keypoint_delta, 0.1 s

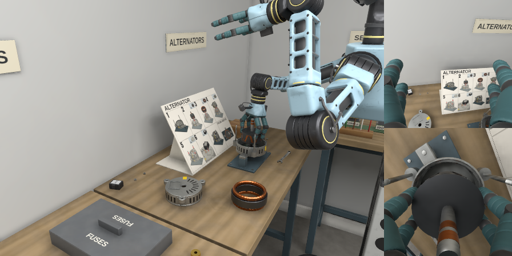R 257 438 1145, -11 99 -6, -47 0 88, 72, tips 20 -44 131, 19 44 131, -19 44 131, -19 -44 131. L 116 9 886, -69 27 67, 68 -8 73, 112, tips 19 66 131, 19 -66 131, -19 -66 131, -19 66 131. Base. Camera 565, 0 34 94, 100 0 0

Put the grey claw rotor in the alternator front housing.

R501502500493499513507499487t499537491i500444480m500445480r500556480 L501500499500500500499499500 B500500500
